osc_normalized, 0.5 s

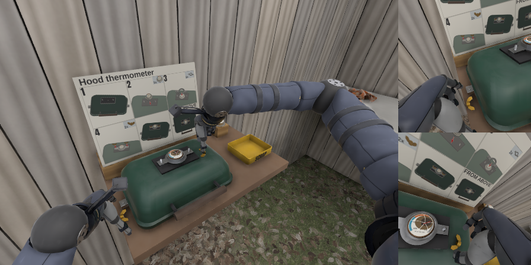R 561 -220 116, 1 0 -100, 86 -52 1, 28, tips 15 17 125, 15 77 125, 7 44 74, -10 41 66, -22 40 59. L 556 82 26, 0 -41 -91, -100 7 -3, 71, tips 15 12 123, 15 -104 124, 6 -44 74, -10 -40 66, -21 -39 60. Camera 181 141 486, 62 -58 -53, -67 -74 2

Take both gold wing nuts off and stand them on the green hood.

[0.006, -0.006, -0.033, -0.009, -0.009, -0.023, 0.85, 0.001, 0.060, -0.003, 0.000, -0.062, -0.002, 0.000, 0.000, 0.000, 0.000, 0.000, 0.000, 0.000, 0.000, 0.000, 0.000, 0.000, 0.000, 0.000, 0.000, 0.000, -0.48, 0.000, 0.000, 0.000, 0.000, 0.000, 0.000, 0.000, 0.000, 0.000, 0.000, 0.000, 0.000, 0.000, 0.000, 0.000]
